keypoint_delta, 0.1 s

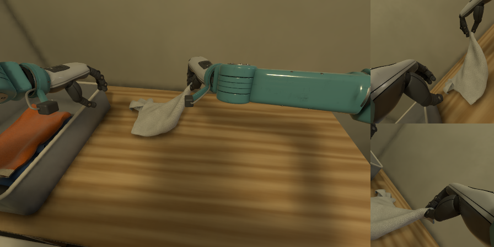R 21 282 446, -18 86 48, -25 -51 82, 0, tips 16 38 125, 22 51 126, 5 50 126. L -248 273 377, 12 93 35, -30 37 -88, 40, tips 15 -19 124, 21 -74 125, 4 -75 125. Base. Head 6 46. Camera 495, 0 72 70, 100 0 0

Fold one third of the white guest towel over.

R503465482515500502515501503t503533485i497479490m500490494 L500500500501498504499501496t500500500i500500500m500500500 B500500500 E500500
